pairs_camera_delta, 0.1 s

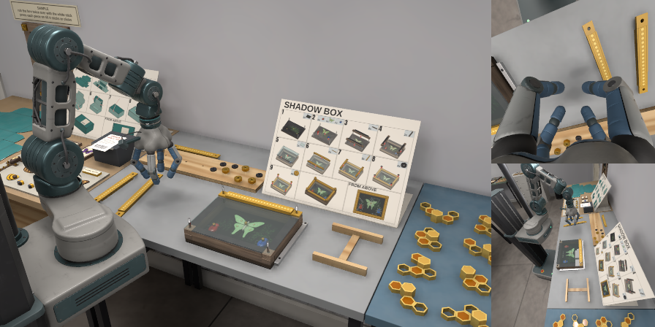R -262 29 1504, 5 87 48, 4 -49 87, 50, tips 0 -34 157, 35 0 157, 0 35 157, -34 0 157. Base. Camera 846, -4 -87 -48

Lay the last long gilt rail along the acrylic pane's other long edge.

position x=-57 y=-4 z=+18 rotation rx=-0.9 ry=-15.5 rz=-8.1 grip=+1 thumb thumb_x=+0 thumb_y=+0 thumb_z=+0 index index_x=+0 index_y=+0 index_z=+0 middle middle_x=+0 middle_y=+0 middle_z=+0 ring ring_x=-1 ring_y=+0 ring_z=+0
